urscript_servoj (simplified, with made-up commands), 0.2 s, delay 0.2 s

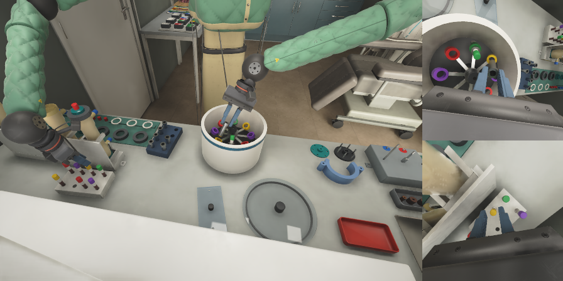R joints 46 68 -68 83 -88 77 -124, 673 -606 881, -20 22 -95, 72 69 0, 26. L joints 84 27 -119 119 41 -45 -81, 589 -84 954, 25 -43 -87, -31 -89 34, 22. Torso joints 883. Base. Camera 1141 -198 1429, -69 7 -72, 9 100 1
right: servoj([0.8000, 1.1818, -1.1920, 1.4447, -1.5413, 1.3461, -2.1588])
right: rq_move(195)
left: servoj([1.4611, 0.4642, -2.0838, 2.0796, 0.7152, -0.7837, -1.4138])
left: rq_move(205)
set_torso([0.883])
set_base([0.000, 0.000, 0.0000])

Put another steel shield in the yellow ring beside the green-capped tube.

right: servoj([0.8002, 1.1822, -1.1921, 1.4466, -1.5421, 1.3464, -2.1569])
left: servoj([1.4549, 0.4646, -2.0865, 2.0705, 0.7096, -0.7776, -1.4158])
left: rq_move(255)
set_base([0.000, 0.000, 0.0005])
